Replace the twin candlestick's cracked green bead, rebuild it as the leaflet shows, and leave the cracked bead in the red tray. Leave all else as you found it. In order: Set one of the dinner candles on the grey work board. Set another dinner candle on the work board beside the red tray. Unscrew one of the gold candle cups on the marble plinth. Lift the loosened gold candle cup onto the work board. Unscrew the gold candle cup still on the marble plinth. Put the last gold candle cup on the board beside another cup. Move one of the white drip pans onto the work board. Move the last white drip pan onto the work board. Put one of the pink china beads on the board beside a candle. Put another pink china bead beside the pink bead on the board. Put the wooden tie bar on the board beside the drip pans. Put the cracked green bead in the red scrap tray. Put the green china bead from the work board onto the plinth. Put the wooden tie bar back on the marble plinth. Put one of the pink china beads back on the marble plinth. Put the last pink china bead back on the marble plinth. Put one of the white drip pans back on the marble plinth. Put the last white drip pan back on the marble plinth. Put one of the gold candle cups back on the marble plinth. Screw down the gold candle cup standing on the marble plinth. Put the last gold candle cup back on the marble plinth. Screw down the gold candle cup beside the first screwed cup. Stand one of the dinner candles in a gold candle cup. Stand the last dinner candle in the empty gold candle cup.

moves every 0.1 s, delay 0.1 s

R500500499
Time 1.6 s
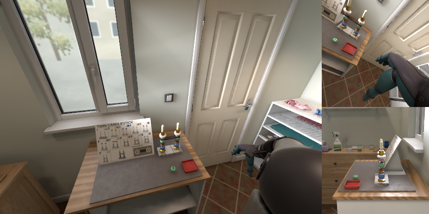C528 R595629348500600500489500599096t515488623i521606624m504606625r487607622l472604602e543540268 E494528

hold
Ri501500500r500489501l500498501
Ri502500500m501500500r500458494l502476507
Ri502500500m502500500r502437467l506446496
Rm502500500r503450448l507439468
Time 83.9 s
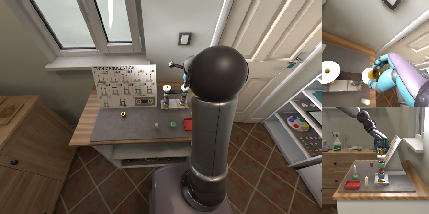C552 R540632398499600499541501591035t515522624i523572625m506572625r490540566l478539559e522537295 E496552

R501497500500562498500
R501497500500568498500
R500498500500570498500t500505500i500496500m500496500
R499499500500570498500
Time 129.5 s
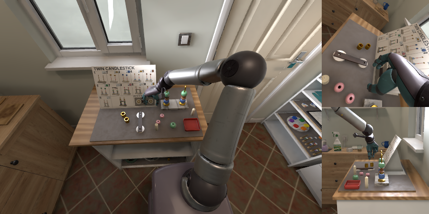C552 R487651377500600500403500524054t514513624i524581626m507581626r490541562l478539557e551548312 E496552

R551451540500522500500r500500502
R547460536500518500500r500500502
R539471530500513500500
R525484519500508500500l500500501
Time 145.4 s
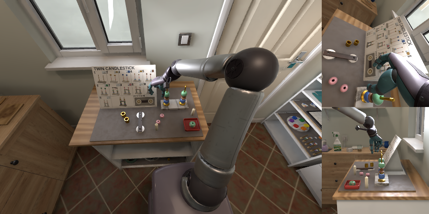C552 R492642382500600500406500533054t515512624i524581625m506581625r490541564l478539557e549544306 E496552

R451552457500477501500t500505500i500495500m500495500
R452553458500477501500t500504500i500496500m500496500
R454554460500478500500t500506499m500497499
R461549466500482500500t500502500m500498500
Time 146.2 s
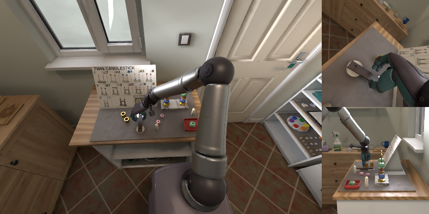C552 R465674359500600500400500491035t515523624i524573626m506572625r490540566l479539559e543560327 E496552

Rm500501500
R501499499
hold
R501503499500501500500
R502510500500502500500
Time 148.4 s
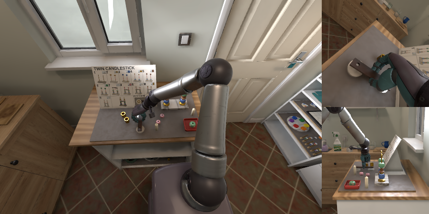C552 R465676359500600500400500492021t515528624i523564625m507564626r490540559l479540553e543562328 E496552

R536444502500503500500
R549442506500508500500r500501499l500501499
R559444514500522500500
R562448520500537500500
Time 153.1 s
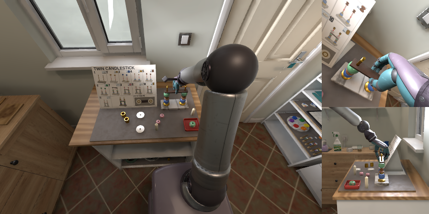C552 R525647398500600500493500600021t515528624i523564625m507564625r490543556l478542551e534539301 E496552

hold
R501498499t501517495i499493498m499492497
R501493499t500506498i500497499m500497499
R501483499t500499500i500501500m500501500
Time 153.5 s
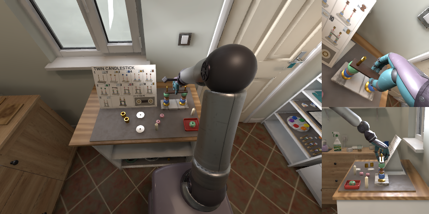C552 R525647398500600500493500600021t515528624i523564625m506564625r490543556l478542551e534540302 E496552

R500471499t500497500i500503500m500503500
R500460498t500496500i500505500m500505500
R500455496500499500500t500492500i500509500m500510500r500500503l501498502
R496464484500491500500t500494500i500506500m500507500r500499504l501497503
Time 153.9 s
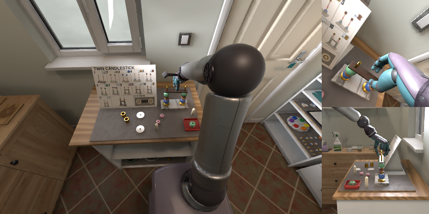C552 R525637398500600500492500600029t515524624i524568625m506568625r490543556l478542551e534537297 E496552

R492480469499482500500t500496500i500505500m500505500r500498507l500498505
R486500457499470500500t500497500i500503500m500503500
R483514453500462500500r500500503l501500503
R479527454500454500500r500500502l501500502
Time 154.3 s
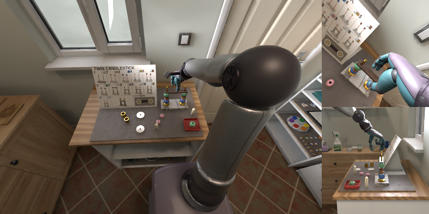C552 R521631387501600499469501595042t515518624i524575625m506576626r490541563l478539556e539534288 E496552

R476538457500449501500r500500502e542511516
R473548462500445501500l500500502
R472556470500444502500
R472561480500451502500r500499501
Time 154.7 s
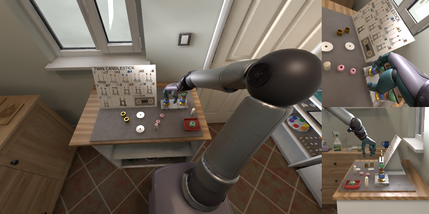C552 R513645373502600500421501561044t515517624i524576625m506576626r490541565l479539559e552537291 E496552

R473564489500463502500
R477561496500478501500
R482552501500489500500
R489537502
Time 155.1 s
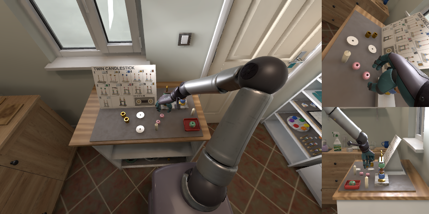C552 R504667370500600499403500524044t515517624i524576625m506576626r490540566l478539559e563551311 E496552

R494520501
hold
hold
hold
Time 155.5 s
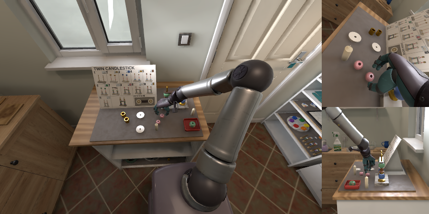C552 R502674370500600500402500522044t515517624i524576625m506576626r490540566l478539559e564558319 E496552

R501504501
R501510502
R501516502
R501518501
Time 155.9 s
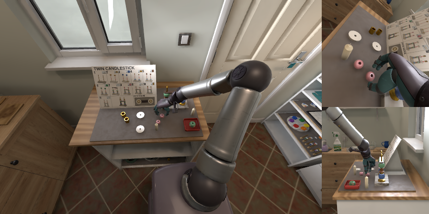C552 R502676371500600499402500522044t515517624i524576625m506576626r490540566l478539559e564559320 E496552

R500514500
R500509499t500506500i500494500m500493500
Rt500512500i500488500m500487500
R501502499t500512500i500488500m500487500
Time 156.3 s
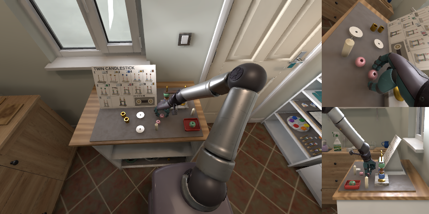C552 R502681371500600499402500522038t515520624i524573625m506573626r490540566l478539559e565563323 E496552

Rt500510500i500495500m500494499
Rt501504499
Rt502515496i499493498m499493497r500501498l501501498
Rt503524491i498488496m499488495r500500497
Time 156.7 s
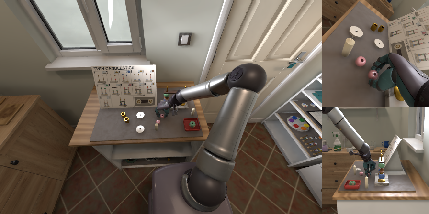C552 R502681372500600500402500522026t515526625i524567626m507566626r490540566l478539559e565563323 E496552

R500500499t503527490i498486495m499486494r500500497l501500497
Rt503528490i498484495m500485494r500500497l501500498
Rr500500497l500500498
Rt502527490r500500497l500500498
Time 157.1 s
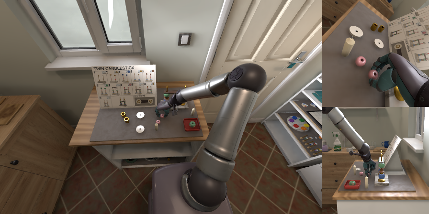C552 R502681372500600500402500522023t515527624i524566625m506565625r490540562l479540556e565563323 E496552

R500497499t502528490r500500497l500500498
R500493499
R500485499t503528490r500501497l500501498
R501476500
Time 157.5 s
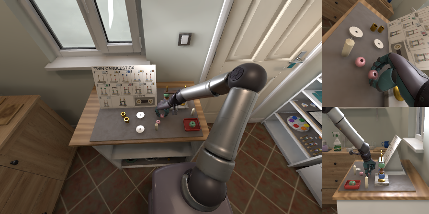C552 R502680371500600500402500522023t515527624i524565625m507565625r490540559l479540554e565563323 E496552

R506463503501502500500
R513452508500504500500r500501499l500501499
R521442513500507500500
R527436518500509500500
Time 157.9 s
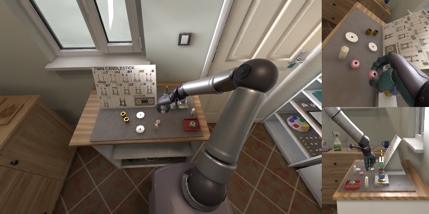C552 R505667373500600500403500525023t515527624i525565625m507565625r490541557l478541552e564556316 E496552

R532434521500511500500r500501499l500501499e490471465
R535434524500512500500e490476469
R539437527500512501500e492482475
R543441529500512501500
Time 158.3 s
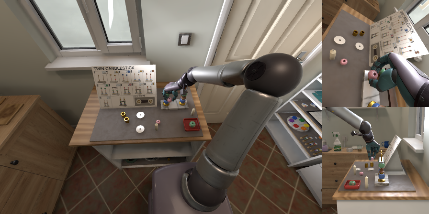C552 R515645381500600500407500537023t515527624i525565625m507565625r490542556l478542551e561545304 E496552

R549449533500512500500
R552459535500512500500
R548478532500510500500
R540495526500507500500
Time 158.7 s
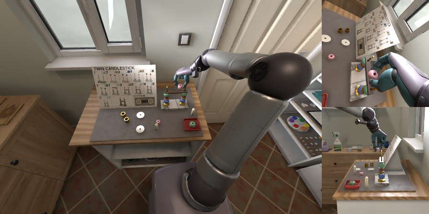C552 R532628393500600500413500550023t515527624i525565625m507565625r490542556l478542551e561543300 E496552

R525503516
hold
hold
hold
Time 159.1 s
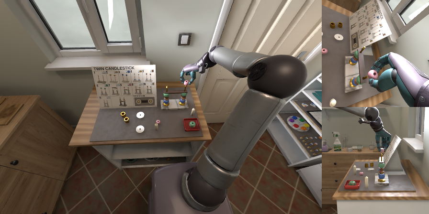C552 R540628398500600500416500554023t515527624i525565625m507565625r490542556l478542551e564546303 E496552

R501502500
R501504501
R501507500
R501508499
R500509499
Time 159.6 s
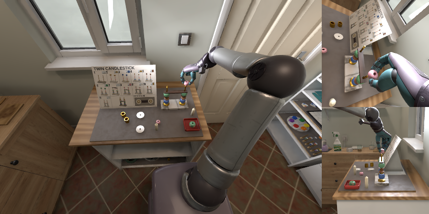C552 R540629399500600500416500554023t515527624i525565625m507565625r490542556l478542551e564547304 E496552

R500509499t504528490r499501500
R501511499
R501512499
R501517499
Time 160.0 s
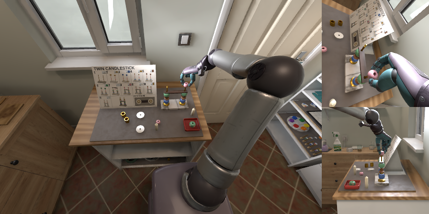C552 R540633399500600500416500554023t515527624i525565625m507564625r490543556l478542551e565548305 E496552

R501522499
R501523499
R501519499
R501512499
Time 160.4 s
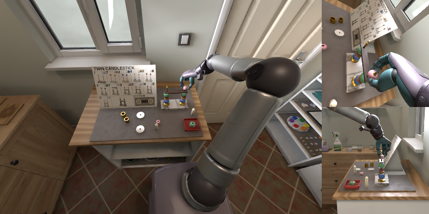C552 R540640399500600500416500554023t516527624i525565625m507564625r489543556l478542551e566550307 E496552

R501507499
hold
hold
R501499500t502522493i498489496m499490496
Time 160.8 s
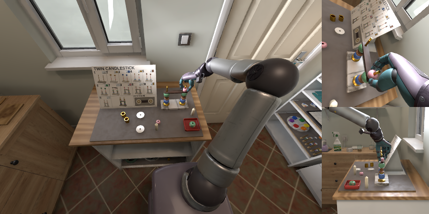C552 R540643399500600500416500554023t516527624i525565625m507564625r489543556l478542551e567551308 E496552

R501496500t501508498i499496499m500497499
R501488499t500499500i500501500m500501500
R501479499t500497500i500503500m500503500
R500469499t499495500i500504500m500505500
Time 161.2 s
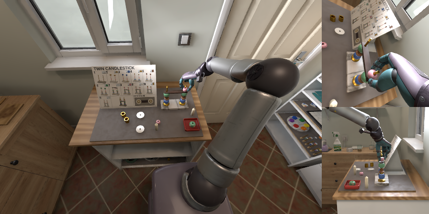C552 R540641399500600500416500554026t517526624i525567626m507566626r489543556l478542551e567550308 E496552

R497467497t499490500i499510500m500511500r500498503l501498503
R485479486500498500500t499493500i499508500m500509500r500499503l501497504
R471497473500496500500r500498507l500499504
R457517461500491500500m500501500r500500504l500499502
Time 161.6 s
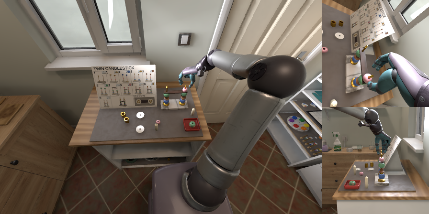C552 R538632396500600500415500553044t515517624i524576625m507576625r490542559l478540554e564547304 E496552

R450530455500488500500r500500504l500500502
R447538452500485500500r500500502
R447542452500485500500r500500502l501500502
R448545452500484500500r500500502
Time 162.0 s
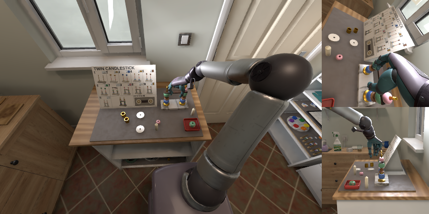C552 R521642382500600500408500540045t515517624i524577625m507576625r490541564l478540556e562544301 E496552

R449547453500484500500l501500502
R451550454500484500500r500499501
R454552457500485500500l500500502
R464550466500488500500
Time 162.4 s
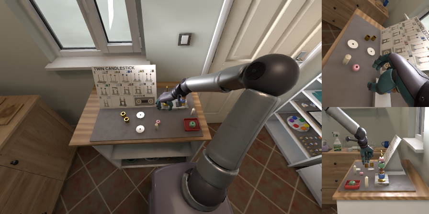C552 R503659366500600500403500522045t515517624i524577625m507576626r490541566l479540558e562547306 E496552

R474545475500491500500
R486530486
hold
hold
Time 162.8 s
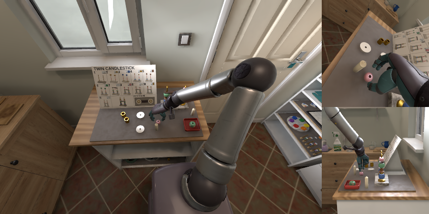C552 R495674358501600500401501512045t515517624i524577625m507576626r490540566l478540560e562555316 E496552

hold
hold
R502505500
R502510500
R502516501
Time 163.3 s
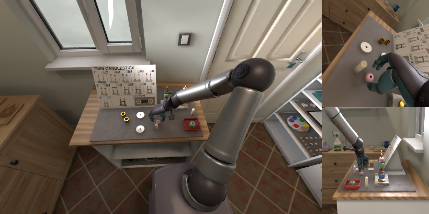C552 R495674358500600500401500512045t515517624i524577625m507576626r490540566l478540560e563556317 E496552

R502517501
R501514500
R501509499t500506500i500494500m500494500
R500505499t500512500i500488500m500488500
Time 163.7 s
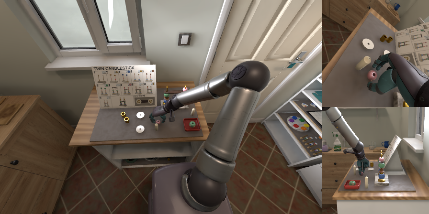C552 R495680359500600500401500512045t515517624i524577625m507576626r490540566l478540560e564560321 E496552

Rt500512500i500488500m500487500
Rt500510500i500494500m500494500
Rt500500499i500499500m500498499
R501500499t501511497i499495498m499494497r500500499l501500499
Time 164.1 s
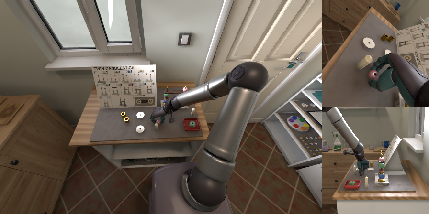C552 R495681359500600500401500512026t515525625i524567626m507567626r490540566l478540560e564561322 E496552

Rt502521493i498489497m499489495r500500497l501500497
Rt502528490i498486495m499486494
Ri498487496r500500497l501500497
R500498499t502527491i498486496m500486495r500500497l501500498
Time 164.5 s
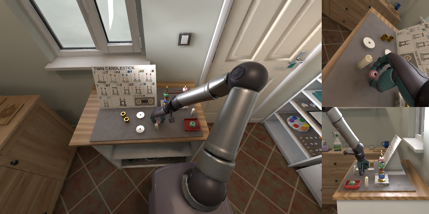C552 R495681359500600500401500512024t516527624i524566625m506565625r490540563l479540557e564561322 E496552

R500495499l501500498
R500489499r500500497l500500498
R500481499
R502470502500501500500t502528490r500501497l500500498
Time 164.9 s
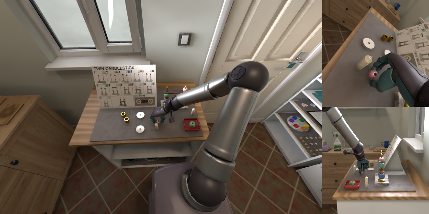C552 R495680358500600500401500512024t515527624i524565625m507565625r490540560l479540555e564560321 E496552

R504459507500503500500e490473475
R507449515500506501500r500501498l500501498e487468469
R509441522500510501500e484467464
R512436528500513500500e483469463
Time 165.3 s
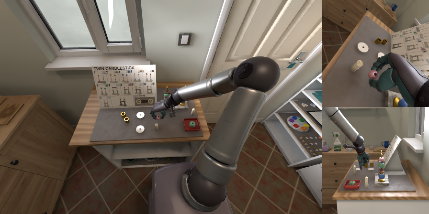C552 R496668361500600500401500515024t515527624i524565625m507565625r490541558l479540552e561552313 E496552

R513434531500515500500r500501499l500501499
R515436535500516500500
R516439539500516500500
R518444545500516500500t503527490r499502499
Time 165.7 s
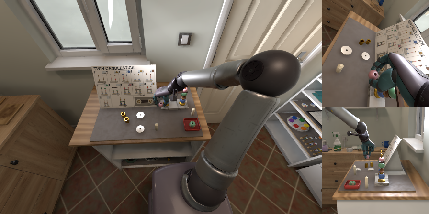C552 R500645372500600500405500532024t515527624i524565625m507565625r490542556l478541551e556542301 E496552

R520451550500515500500
R521466550500514500500
R519486544500511500500
R514499532500507500500
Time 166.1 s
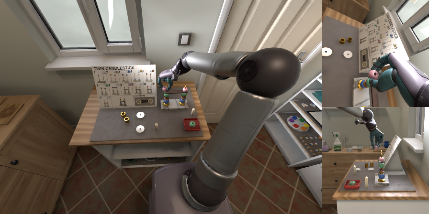C552 R507628388500600500413500548023t515527624i524565625m507565626r490543556l478542551e552540300 E496552

R508503517
hold
hold
hold
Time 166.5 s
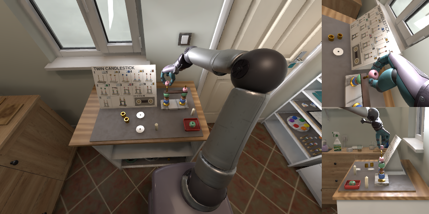C552 R510628396500600500416500554023t515527624i524565625m507565626r489543556l478542551e553543305 E496552

R500502499
R500504500
R500507499
R500508499
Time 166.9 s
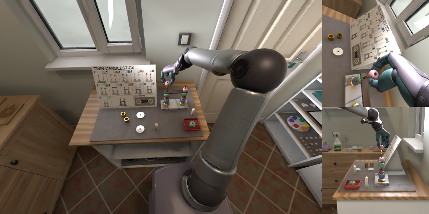C552 R510629397500600500416500554023t515527624i524565625m507565626r489543556l478542551e553543305 E496552

R500509499
R500509499
R500509499
R500511499
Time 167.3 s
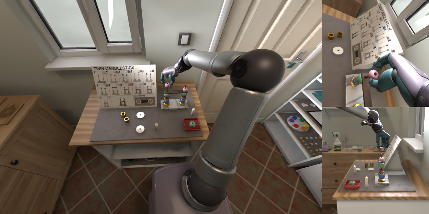C552 R510632397500600500416500554023t515527624i524565625m507565626r489543556l478542551e553544306 E496552

R501517499
R501522499
R501522499
R500518499
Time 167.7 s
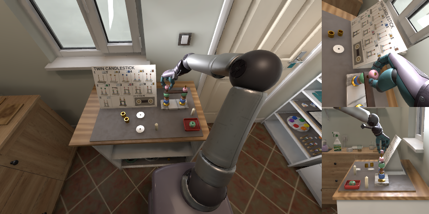C552 R510638397500600500416500554023t515527624i524565625m507565626r489543556l478542551e554546309 E496552

R500512499
R500507499
hold
hold
